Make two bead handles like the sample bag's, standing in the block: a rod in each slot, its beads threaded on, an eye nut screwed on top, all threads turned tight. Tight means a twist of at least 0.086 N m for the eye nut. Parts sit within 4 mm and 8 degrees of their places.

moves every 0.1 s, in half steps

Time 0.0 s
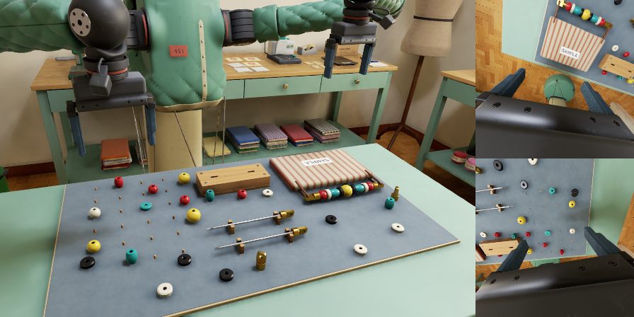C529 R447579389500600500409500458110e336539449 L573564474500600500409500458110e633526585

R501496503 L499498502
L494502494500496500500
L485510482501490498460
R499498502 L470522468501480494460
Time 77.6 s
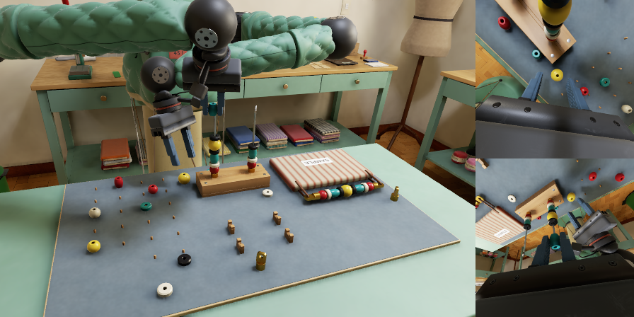C529 R488573428500589546400500501020e368537438 L469614441527594481441500419047e569542502

R506458547502514501500 L486516497
R507478538501510498500e497496501
R505492523503506499500
R501496510 L502496501
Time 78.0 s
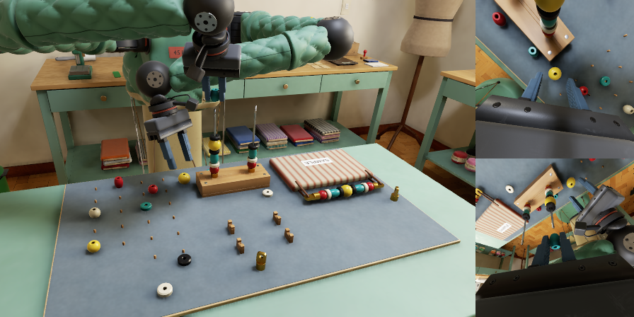C529 R489569434503589546400500508020e365534439 L467616441528594479441500420047e566542500

hold
hold
R501508503 L505516498
R501520503 L513536493
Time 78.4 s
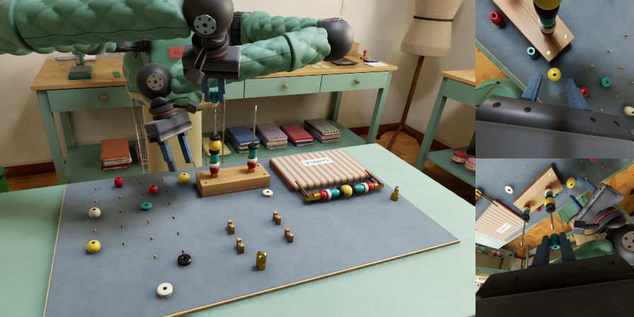C529 R488570434503588547400500508020e365535439 L468619440528594479440500420047e566543500

R502526501 L514542492
R502522501 L513532493
R501512503 L508522498
L505514498
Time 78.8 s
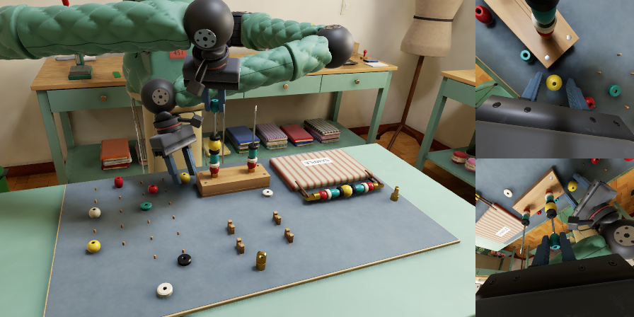C529 R489575434503588547400500508020e365538439 L470626438528594479441500420047e567548500

R502496505497500501500
hold
hold
L501498503500500500480
hold
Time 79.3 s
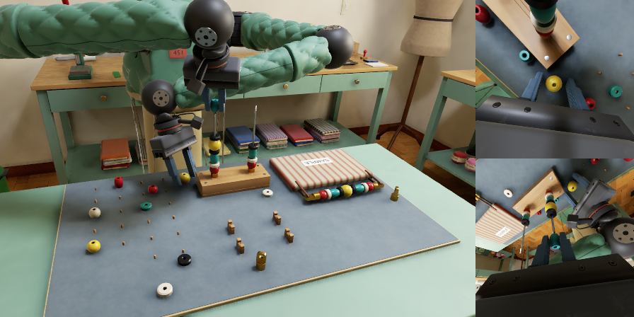C529 R489575434503589546400500508020e365537439 L470626438528594479441500420047e567548500

L501498503
hold
hold
hold
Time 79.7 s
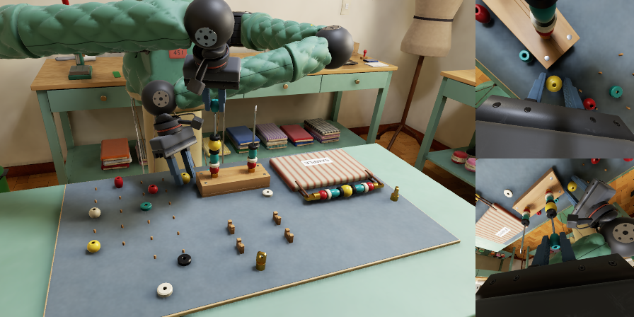C529 R489575434503589546400500508020e365537439 L470626438528594479441500420035e567548500

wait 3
L501498503500500500496
hold
hold
R501530503
R501564503e503536495
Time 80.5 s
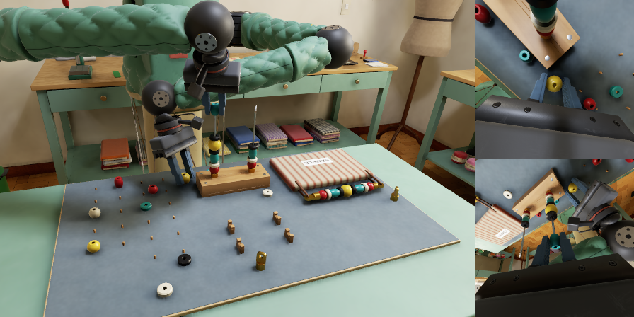C529 R489579434503589546400500507020e365539439 L470626438528594479441500420030e567548500

R499572502e503538495
R501554503500500500514e505530496
R501526503e506520497
Re508510498
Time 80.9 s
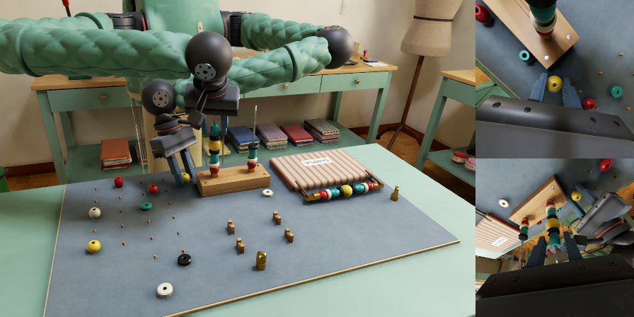C529 R488589434503589546400500508034e364544438 L470626438528594479441500420030e567548500

R501498503
R502498501 L501494503
R498504487497500501500 L503478504499502502500
R496512470493500501505 L504456505
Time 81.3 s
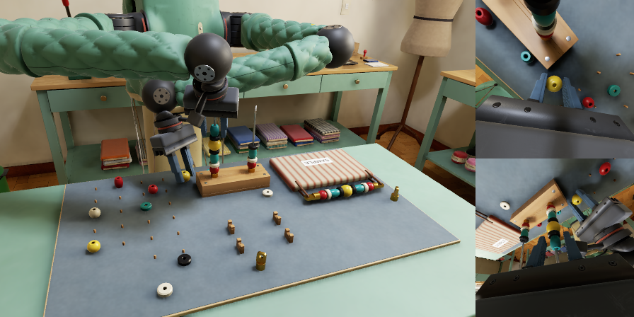C529 R488590432503589545400500508034e364544439 L471624438528594479440500420030e568548500

R491520450488500500500 L513432509500506500500
R487528431484500500508 L522414514500510500500
R485532419481500501500e511506497 L536404522500514500500
R486534413478500502500 L546404528500514500500
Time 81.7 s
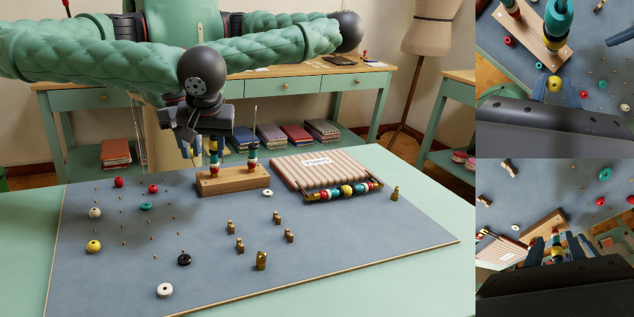C529 R486597416503594534400500507042e364544438 L476606441526594477434500425030e574538505

R486536410478500502500 L555404528500516500500
R484538409478500502500 L557406525500516500500
R483536411478500502500 L559410517501514498500
R483536411478500502500 L562410511501514498500
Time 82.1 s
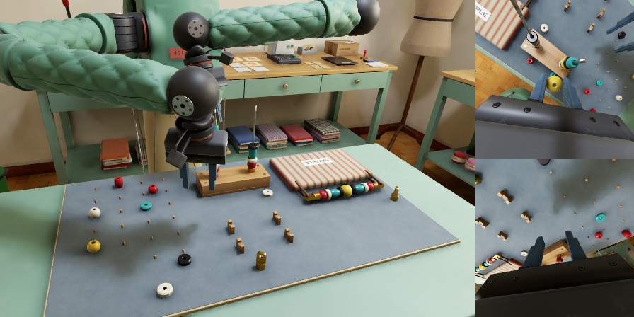C529 R482605396501598520400500508042e365546438 L488587445523594474426500433030e586528516

R485536412478498502500e523512495 L569414504500514500500
R486534410478500502500e529510493 L576418494500512500500
R485530414481500501500 L581432485500510500500
R486530422481500501500 L581446481500508500500
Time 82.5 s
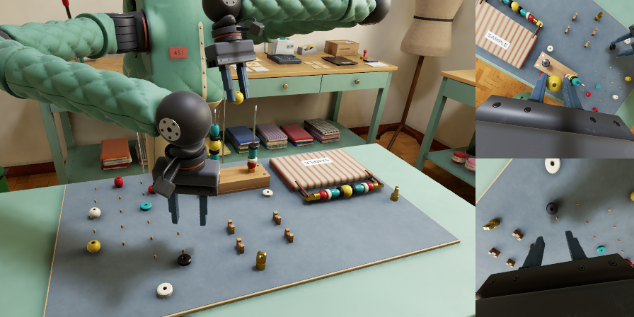C529 R479613377500600507400500507042e368547437 L505571443521594472420500440030e597522527

R489524441486500501500 L567464482
R494514460488500500500 L548480488498502499500
R495506479 L527490492
L509496500
